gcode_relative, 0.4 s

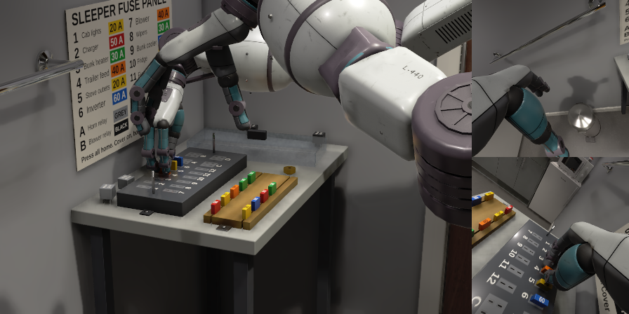R 770 -459 875, 4 4 -100, 38 92 5, 3, tips 21 47 153, 33 71 154, 9 70 155. L 681 5 1099, 0 0 -100, -100 0 0, 119, tips 21 13 152, 30 -130 154, 6 -130 154. Base. Camera 625 1117 1408, 0 -95 -31, -100 1 -1

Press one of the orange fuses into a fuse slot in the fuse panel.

T1 G91 G1 X0.0 Y0.0 Z0.0 A0.0 B0.0 C0.0 S7.8
T1 M100 (thumb) -0.1 -7.0 0.8
T1 M100 (index) 0.4 5.7 -0.1
T1 M100 (middle) -0.1 5.7 0.2
